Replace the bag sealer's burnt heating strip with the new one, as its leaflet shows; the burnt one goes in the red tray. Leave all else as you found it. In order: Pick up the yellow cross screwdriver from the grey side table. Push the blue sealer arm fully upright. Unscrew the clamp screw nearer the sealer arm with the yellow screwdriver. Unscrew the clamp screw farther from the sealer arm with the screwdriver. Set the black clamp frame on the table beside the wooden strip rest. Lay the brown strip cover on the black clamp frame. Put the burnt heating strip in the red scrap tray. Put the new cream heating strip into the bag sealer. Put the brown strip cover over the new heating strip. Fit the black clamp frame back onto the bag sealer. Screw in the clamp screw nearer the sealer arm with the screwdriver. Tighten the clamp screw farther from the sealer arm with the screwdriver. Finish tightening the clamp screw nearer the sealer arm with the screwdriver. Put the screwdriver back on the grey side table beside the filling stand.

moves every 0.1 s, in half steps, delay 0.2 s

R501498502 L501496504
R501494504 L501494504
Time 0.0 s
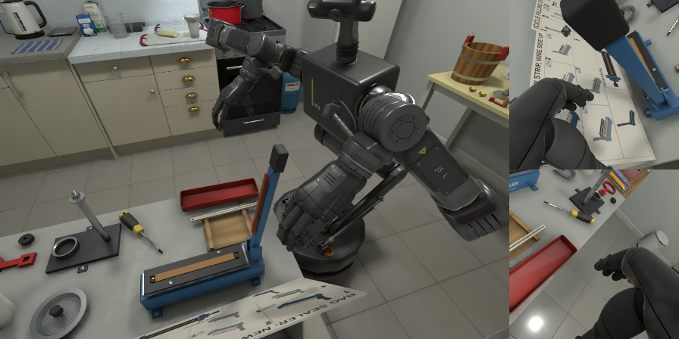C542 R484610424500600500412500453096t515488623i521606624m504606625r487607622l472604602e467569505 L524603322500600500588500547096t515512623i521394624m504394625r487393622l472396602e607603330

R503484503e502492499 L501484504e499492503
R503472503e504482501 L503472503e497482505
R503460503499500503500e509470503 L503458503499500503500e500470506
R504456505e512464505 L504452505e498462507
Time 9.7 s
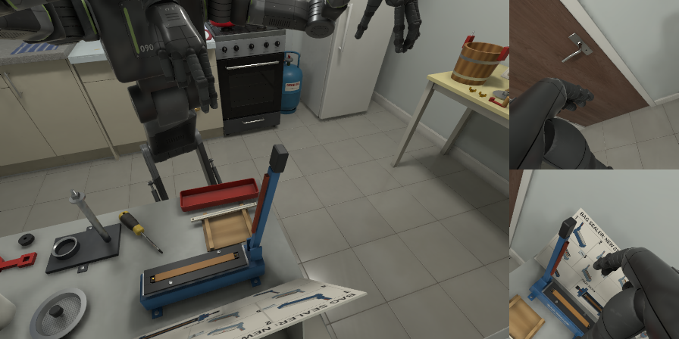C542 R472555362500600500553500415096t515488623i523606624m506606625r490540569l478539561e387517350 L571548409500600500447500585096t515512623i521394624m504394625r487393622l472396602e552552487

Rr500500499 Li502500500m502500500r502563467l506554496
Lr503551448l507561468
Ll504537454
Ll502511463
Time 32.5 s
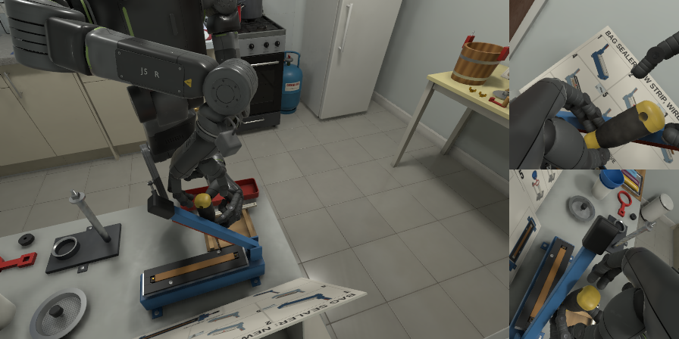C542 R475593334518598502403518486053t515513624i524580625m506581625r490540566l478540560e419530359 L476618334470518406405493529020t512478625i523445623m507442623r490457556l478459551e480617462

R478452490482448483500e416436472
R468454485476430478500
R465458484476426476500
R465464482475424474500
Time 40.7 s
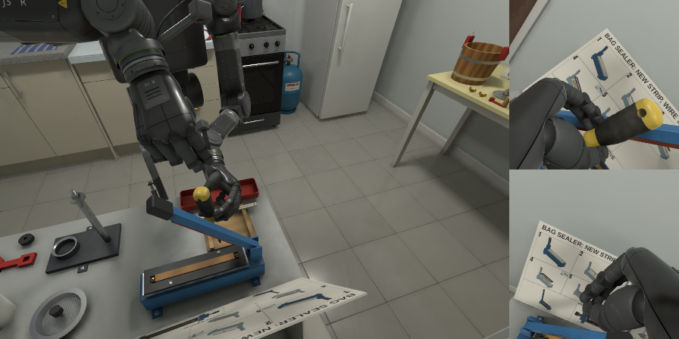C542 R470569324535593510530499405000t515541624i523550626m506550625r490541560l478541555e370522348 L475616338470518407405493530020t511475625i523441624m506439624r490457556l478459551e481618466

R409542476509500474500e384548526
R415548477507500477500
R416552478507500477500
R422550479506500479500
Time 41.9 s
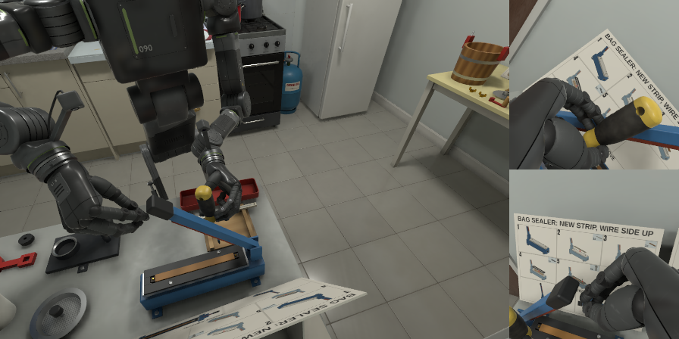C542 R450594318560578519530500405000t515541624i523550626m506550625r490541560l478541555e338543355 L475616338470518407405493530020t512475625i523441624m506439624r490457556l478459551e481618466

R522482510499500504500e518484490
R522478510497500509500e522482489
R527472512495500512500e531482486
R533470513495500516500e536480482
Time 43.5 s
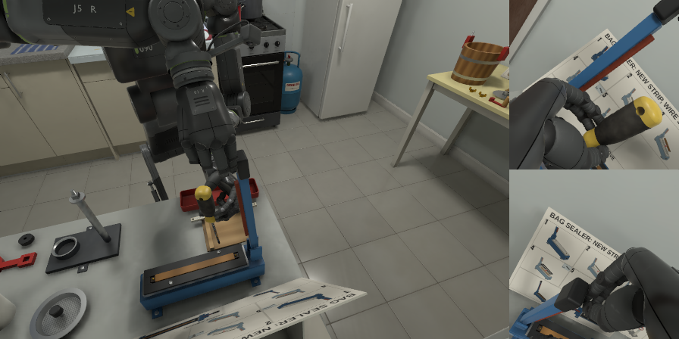C542 R491574331502600501530501405000t515541624i523550626m506550625r490541560l478541555e403519353 L475616338470518406405493530020t512475625i523441624m506439624r490457556l478459551e481618466

R550496520493500519500
R539498517494500514500
R529500512495500512500
R519498509496500508500
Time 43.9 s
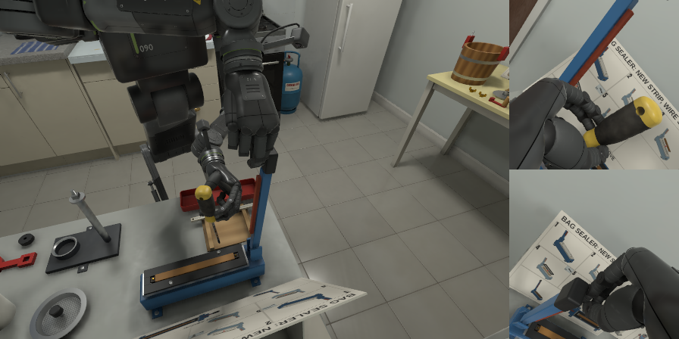C542 R501573335487599497530500405000t515541624i523550626m506550625r490541560l478541555e420519362 L475616338470518406405493530020t512475625i523441624m506439624r490457556l478459551e481618466

R513498507497500505500e523516512
R506498505e511518503
R503500503
hold
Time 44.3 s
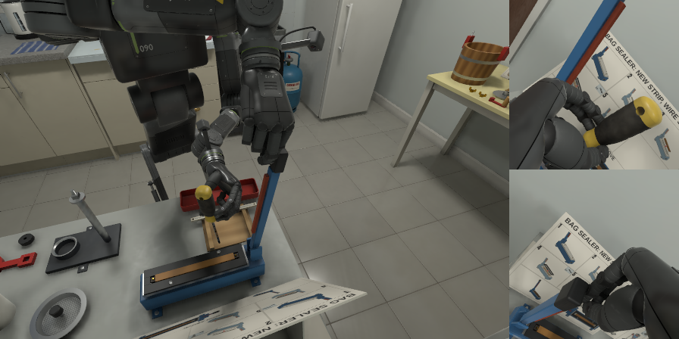C542 R504573336483598495530500405000t515541624i523550626m506550625r490541560l478541555e425522365 L475616338470518406405493530020t512475625i523441624m506439624r490457556l478459551e481618466

hold
hold
R492500501499502498500t500501500i501503501m500501500r500500501
R480500496501504496500t500489501i502511502m501512501r500500502l500500502
R461502489501510491500t500478501i502527501m501523501r500500504
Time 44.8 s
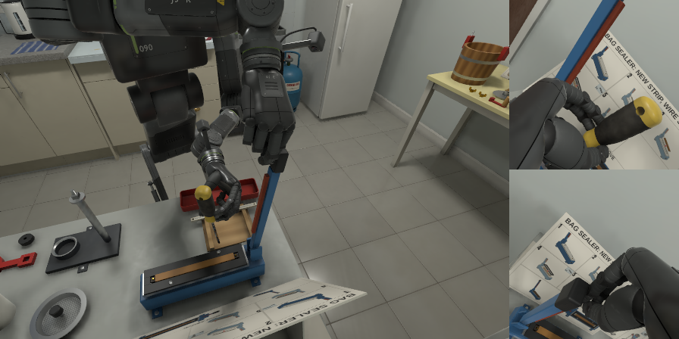C542 R504573336484599495530500404000t515541624i523550626m506550625r490541560l478541555e425522364 L475616338470518407405493530020t512475625i523441624m506439624r490457556l478459551e481618466

R445502486504518486500t500474500i500526499m500526500
R439506488503536484500i499518498m500519499l500500502 L497496499
R443510491506556486500i499510498r500500502 L497494499499500503500
R452516494507576487500m500504500e502510499 L501494496
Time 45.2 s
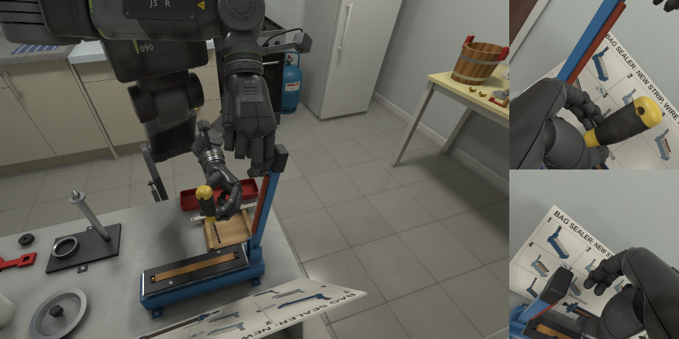C542 R495574333492600498517499401045t515516625i524576626m506576625r490541564l478540557e416522358 L475616338470518407405493530020t512475625i523441624m506439624r490457556l478459551e481618466

R459516496507592489500l500499501e522514510 L505494494499500504500
R463516501505598490500e531518513 L505494490500500506500
R461518504507600489500e528526510 L504492486500500506500
R459522503508598491500l501499501e520518510 L503494484499500504500
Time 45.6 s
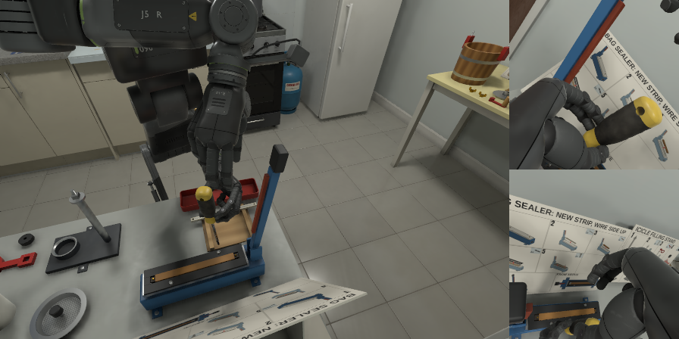C542 R486578332503600505451506413052t515513624i524581625m506580625r490541566l478540559e418525359 L476615336469517406405490530020t512475625i523441624m506439624r490457556l478459551e481618464

R459520503508598491500e520510510 L504496486499500504500
R461516502506594492500e509502508 L503498491
R465514503506586492500e503500503 L503498495
R474512504504564492500e496496499
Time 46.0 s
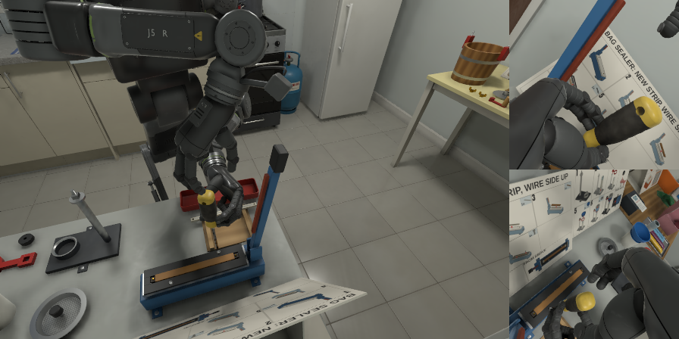C542 R479582332512599505412513455052t515513624i524581625m506580625r490541566l479539560e421527360 L477615333468516406405488530020t512475625i523441624m506439624r490457556l478459551e481617461

R482508504503542495500e499498498
R490514503501520497500e499506498
R496524501e501518497
R499544503e503526497
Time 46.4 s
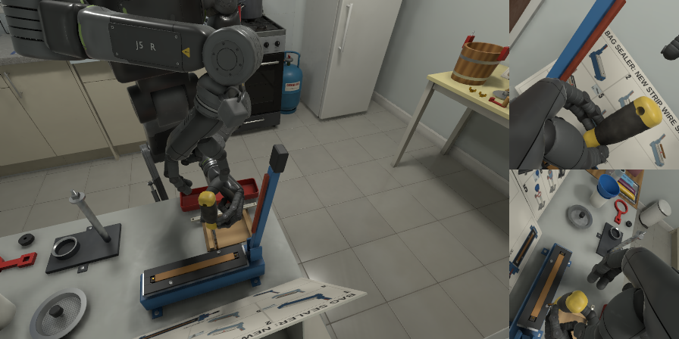C542 R476585332517598502402517487052t515513624i524581625m506580625r490541566l479539560e420527360 L477615333469516406405488530020t512475625i523441624m506439624r490457556l478459551e481617461

R499556503
R499550503
R499536503
R499516503
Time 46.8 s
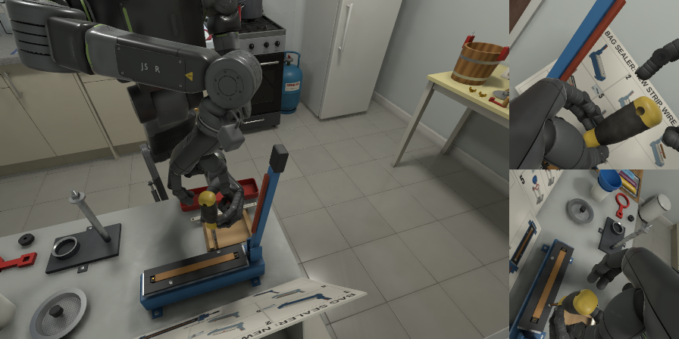C542 R476596332517598503402517487052t515513624i524581625m506580625r490541566l479539560e420533359 L477615333469516406405488530020t512475625i523441624m506439624r490457556l478459551e481617461

R499506503
hold
hold
R499500503 L499500503
R499502503
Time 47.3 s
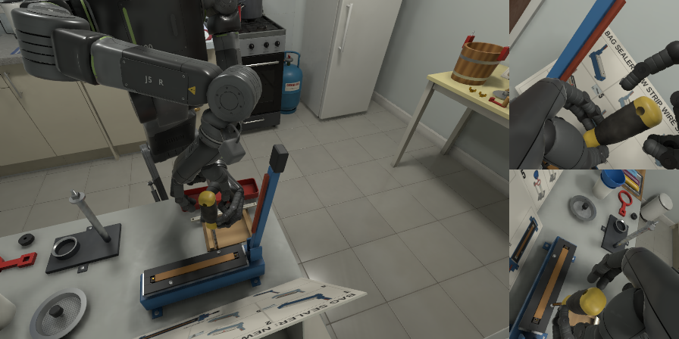C542 R476598332517598503402517487052t515513624i524581625m506580625r490541566l479539560e420534359 L477615333469516406405488530020t512475625i523441624m506439624r490457556l478459551e481617461

R499504503 L499504504
R499504503 L500506506
R499504503 L502510506
R499504504 L501508504501500502500
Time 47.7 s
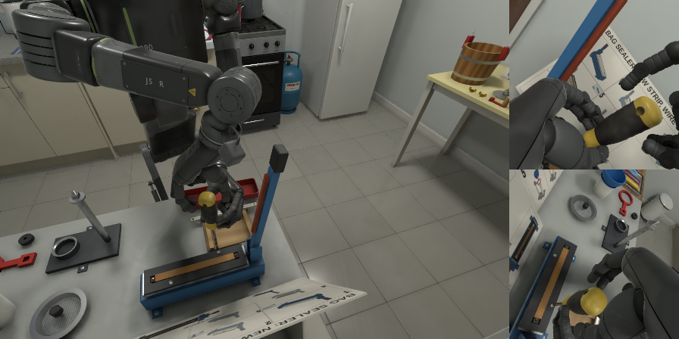C542 R476599332517598503402517487052t515513624i524581625m506580625r490541566l479539560e420535359 L477616333469516406405488530020t512475625i523441624m506439624r490457556l478459551e481617462

R499504504 L499506503
R499504504 L499506503
R497504503 L499504503
R497504503 L501502502
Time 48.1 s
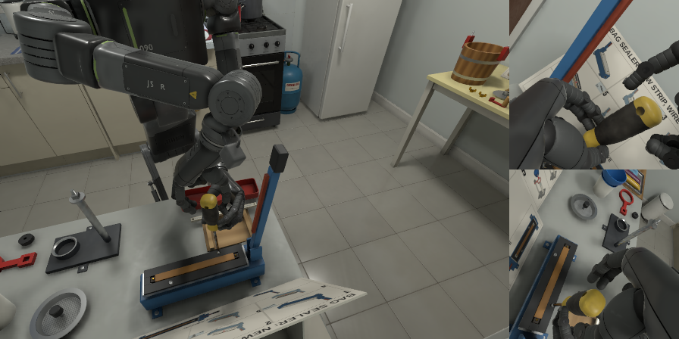C542 R476600332517598502402517487052t515513624i524581625m506580625r490541566l479539560e420535359 L477618333468516406405487530020t512475625i523441624m506439624r490457556l478459551e480617462

hold
hold
hold
R501506502t500505500i500495500m500495500
R499516503
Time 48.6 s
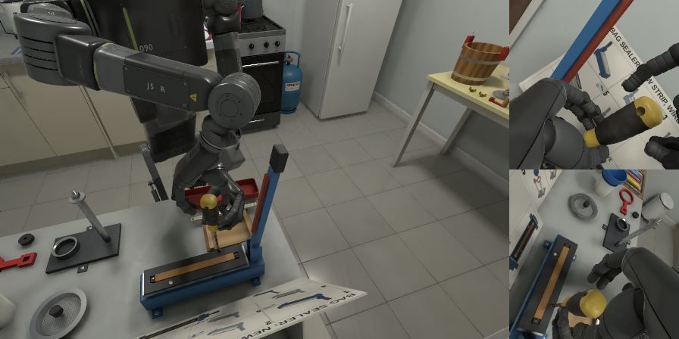C542 R476601332517598502402517487052t515513624i524581625m506580625r490541566l479539560e420536359 L477618333468516406405487530020t512475625i524441624m506439624r490457556l478459551e480617462

R499522504498500501500t500505500i500495500m500495500
R499518503t500504500i500495500m500495500
R501512504t500504500i500495500m500495500
R499504503500502500500i500494500m500495500
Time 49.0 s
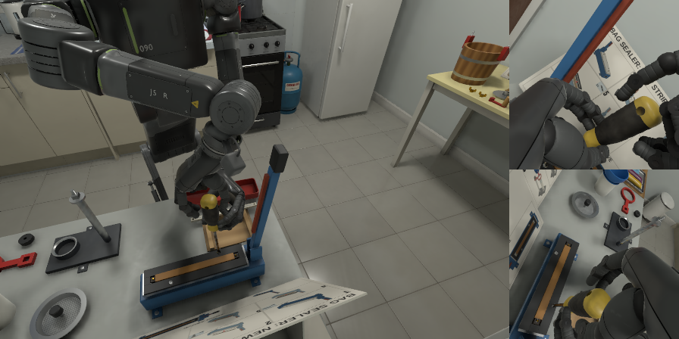C542 R476605333517599502402517487041t515519624i524575626m506574625r490541566l479539560e420538359 L477618333468516406405487530020t512475625i524441624m506439624r490457556l478459551e480617462

Rt500504500i500494500m500495500
Rt500504500i500494500m500495500
Rt500504500i500494500m500495500
R501498502499498498500t500501500i500498500m500499500
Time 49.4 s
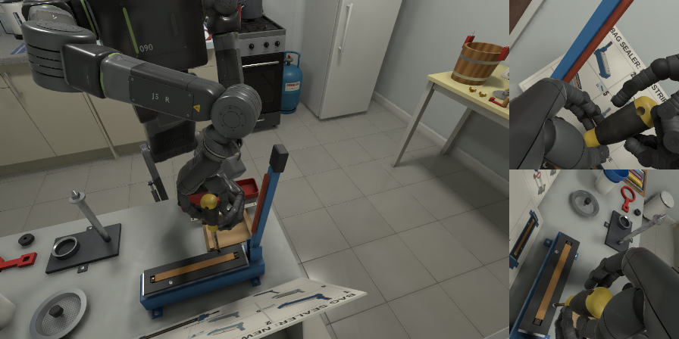C542 R476605333517599502402517488030t515523624i524568626m506568626r490541566l479539560e421538359 L477618333468516406405487530020t512475625i524441624m506439624r490457556l478459551e480617462

Rt500506499i499497499m500498499l500500499
Rt501512498i499495498m500496498r500500497l500500497
R498498501t501515496i499493497m500493497l501500497 L496502501
Ri499492498r500500497
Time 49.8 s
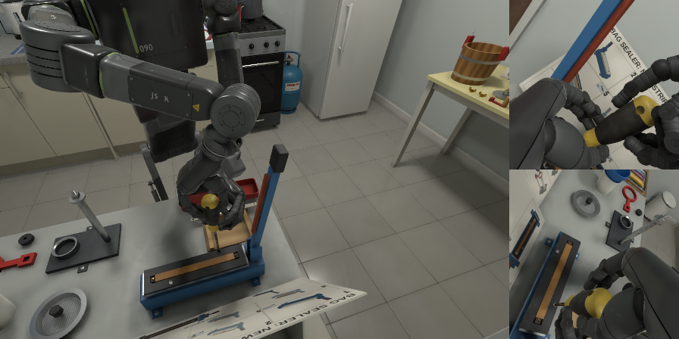C542 R476605333518598502402518487028t515524624i524567625m506567625r490541564l479539558e420538359 L477618333469516406405487530020t513475625i524440624m506439624r490457556l478459551e480617462

Rt501514497i499491498m499492498r500500497l501501497
L501498502
Rr500500497l500500498
Rr500500497l500500498
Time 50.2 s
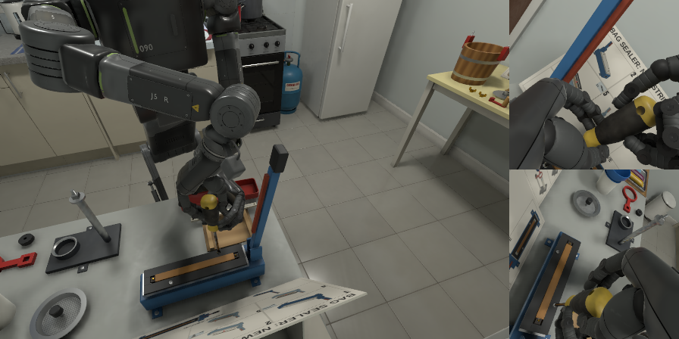C542 R476605333517598502402518487027t515524624i524566625m506566625r491541561l479540555e420538359 L477618333469516406405487530020t512475625i524441624m506439624r490457556l478459551e480617462

hold
Rr499501497l500501498
hold
hold
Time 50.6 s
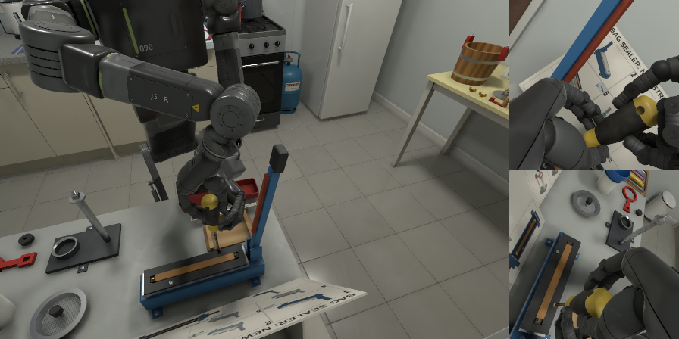C542 R476605333517598502402518487027t515524624i524566625m506566625r490541558l479540552e420538359 L477618333468516406405487530020t512475625i524441624m506439624r490457556l478459551e481617462

Rt500515496r500501499l500501499
hold
Lt501491498i499505498m500504498
L496500501t500499500i500500501m500500501
L496502499499500498500t500501500i500499500m500499500
R501496504 L493504498499500496500t500501500i500498500m500498500e505498494
R501498504498500501500 L491504492498500494500t500501500e508494487
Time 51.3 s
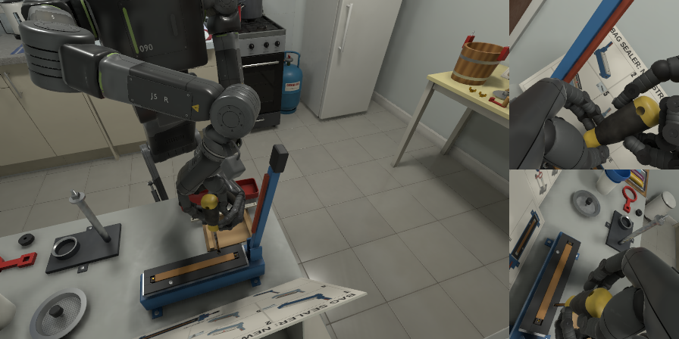C542 R476605332517598502402517487027t515524624i524566625m506566626r490542556l478541551e420538359 L477618333469516406405487530023t513476625i524439624m507438624r490457556l478459551e480617462

R502498506 L489504485497500490500e507492481
R501498504498500501500 L488502481498500488500e504492478
R502498506 L488502481498500488500i500499500m499500500e503492476
R499498504498500501500 L489502485499500490500t501498500i500497501m500498501r500502504l501502502e504492480
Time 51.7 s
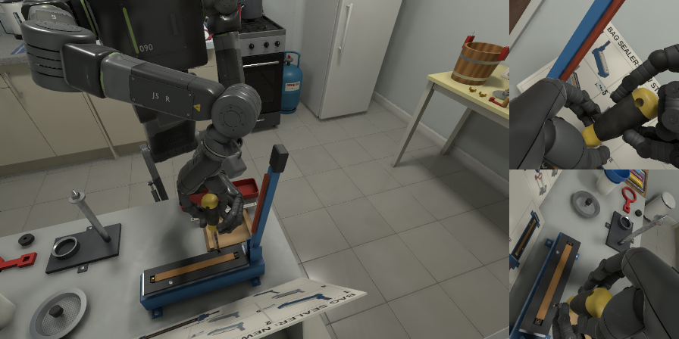C542 R476606333517599501402517487027t515524624i524566625m506566626r490542556l478541551e421538359 L476619331469516406405492530025t513477625i524438624m507436624r490457556l478459551e481616459

R499498504 L490502488498500492500t502498500i500496501m500497501r500501504l500502505e507490483
L494500495498500494500t502497500i500496501r500502507l500501504e509492489
Ll500500503e506496494
L501498502r500501505
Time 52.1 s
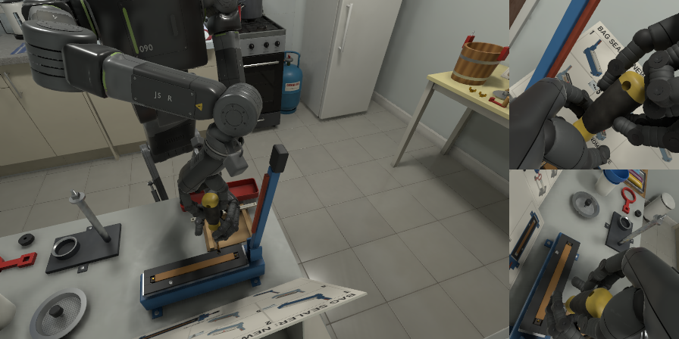C542 R476605333516599500402516486027t515524624i524566625m506566626r490542556l478541551e421538359 L474620328471517406404499530027t514475625i524434625m506434625r490459561l478461555e483614455

R501498504 Lr500500502l500500502
Lr500500502
R501500502500492500500 Lt501496499i500502500m500502500l501500503
R500500500500452500500 Lt501493499i500504500m500504500
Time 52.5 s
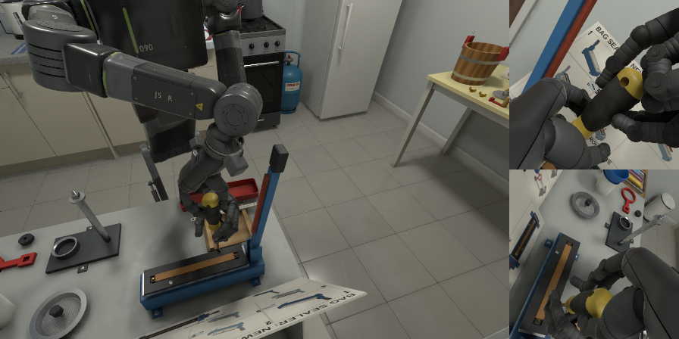C542 R476606333516599500402516486027t514524624i524566625m506566626r490542556l478541551e421538359 L474620328471517406404500530026t514474625i524433625m506433625r490460565l478460557e483614455

R499502498501408502500 Lt500494500
R499502498501380502500e449470472 Li500504500m500504500
R500502500501374504500 L498498501t500497500i500504500m500504500
R501500502501374504500e435466474 Lt500497500i500504500m500504500
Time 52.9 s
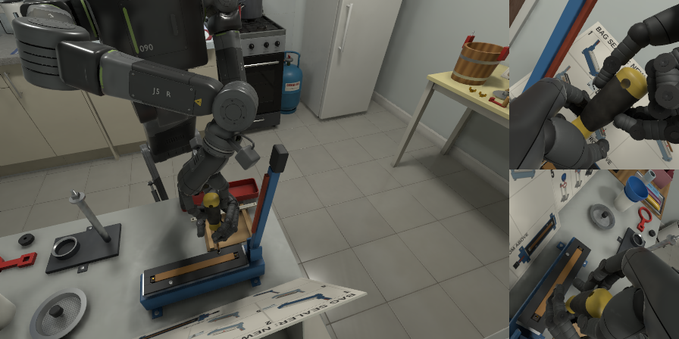C542 R476606333513599508422515439027t514524624i524566625m506566625r490542556l478541551e415535356 L474620328471517406404500530016t515468624i524437625m506437625r490460566l479461559e483614455

R503500501501374504500 Lt500497499i500501500m500501500
R503500501501374502500 Lt501492498i499503499m500502499r500500498l500500499
R503500503503376501500e428490479 Lt500499500i500501500m500501500r499500500l500501500
R501500504503378503500 Lt500496499i500503499m500503499r500500499l500500499
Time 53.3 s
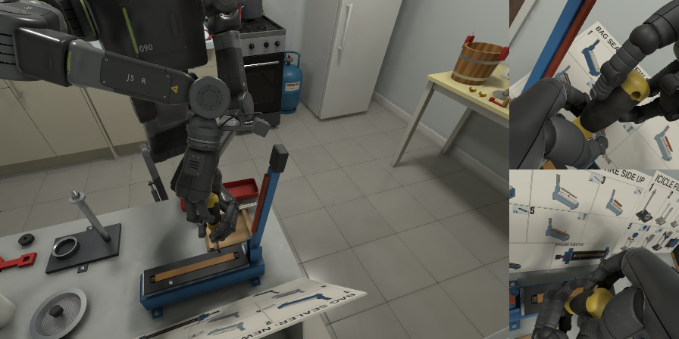C542 R476606333499599515496514401027t515524624i524566625m506566625r490542556l478541551e402530351 L474620328471517406404500530008t515463624i523441625m506441625r490460566l479460559e483614455

R501500504501380504500 Lt500492498i500504499m499505499r500500497l500500497
R501502504501390502500e451504490 Lt500503501i500500501m500500501r500500501l500500501
R501500504503400501500
R501500502503406501500 Lt499507502r500500502l500500502
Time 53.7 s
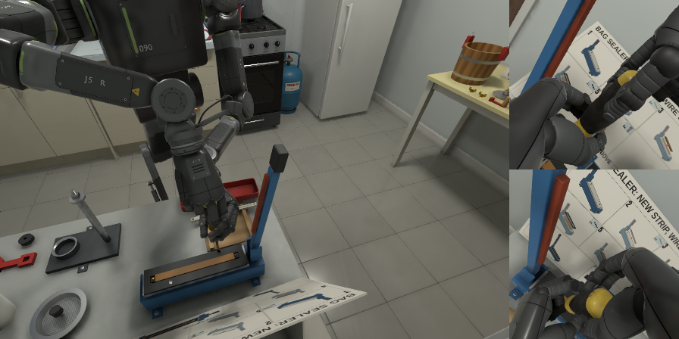C542 R476606334486599509569516430027t515524624i524566625m506566625r490542556l478541551e390530348 L473620327471517406405500530000t516459623i523444624m506445624r490460564l479461557e483614455

R501502504503408501500 Lt499504501i500499500
R501500502503410501500e497534497 Lt500501500
R501500504501408502500e506550498 Le500502500
R499500504501402504500e515572502 Lt500499500
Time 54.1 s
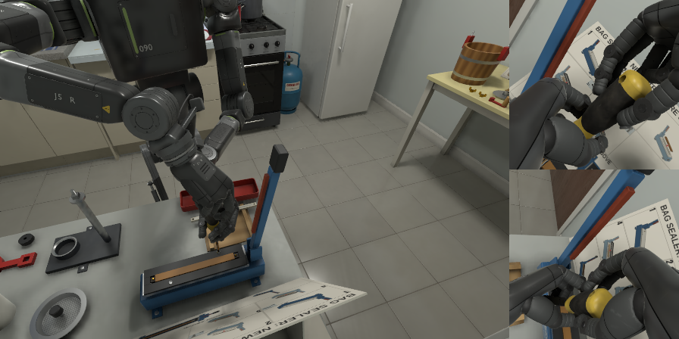C542 R476606333482598500597518485027t515524624i524566625m506566625r490542556l478541551e387534347 L474620327471517406404500530009t515466625i523442626m506442625r490460566l479461559e483614455

R497500505503398503500e532576507
R497502505504390505500
R497502505503384503500
R500502506501380504500
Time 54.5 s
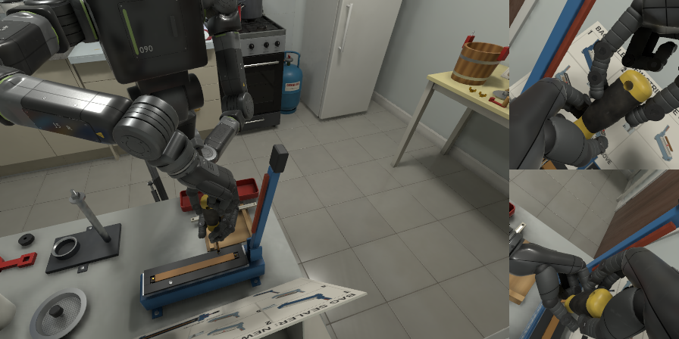C542 R476606333484598489588519543027t515524624i524566625m506566625r490542556l478541551e392547348 L474620327471518406404500529008t515465625i523442625m506442625r490460566l479461559e483614455

R497500505501376504500
R497500505500374506500e610486543
R495500504500378506500
R497500503499418504500
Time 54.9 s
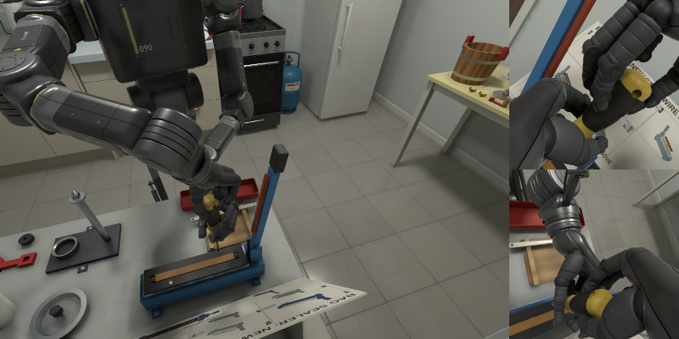C542 R476606333498598481516520597027t515523624i524565625m506566625r490542556l478541551e411548354 L474620328471517406404500530008t515465625i523442625m506442625r490460566l479461559e483614455

R497500503501462504500
hold
hold
hold
